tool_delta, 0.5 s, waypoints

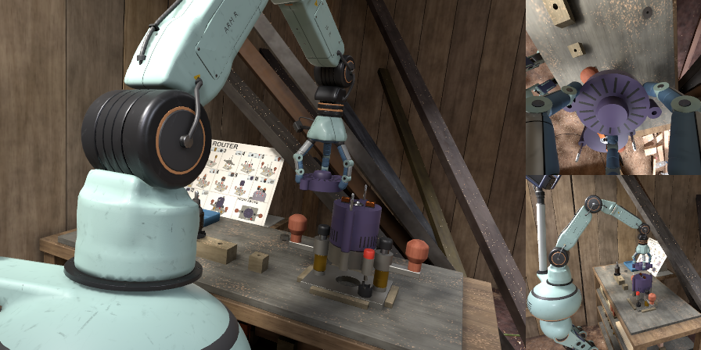R 158 174 965, 0 100 1, 96 0 28, 97, tips 0 -58 147, 48 26 147, -50 27 147. Base. Camera 422, 2 18 98, 100 -9 0

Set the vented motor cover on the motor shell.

R401539454501499458485t500518499i473486496m526486496
